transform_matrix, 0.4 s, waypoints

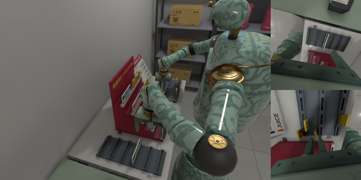R 398 -194 96, 0 0 -100, -95 -30 0, 16. L 294 367 246, 0 0 -100, 100 7 0, 110. Base. Camera 138 834 824, 35 -74 -58, -91 -40 -3
right matrix: 0.300 -0.954 0.002 0.398 -0.954 -0.300 -0.001 -0.194 0.002 -0.002 -1.000 0.096; gripper: 0.016
left matrix: -0.075 0.997 0.003 0.294 0.997 0.075 0.003 0.367 0.003 0.003 -1.000 0.246; gripper: 0.110
base: 0.000 0.000 0.000

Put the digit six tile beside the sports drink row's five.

right matrix: 0.287 -0.958 0.000 0.398 -0.958 -0.287 -0.001 -0.193 0.001 0.000 -1.000 0.059
left matrix: -0.074 0.997 0.001 0.294 0.997 0.074 0.002 0.367 0.002 0.001 -1.000 0.246
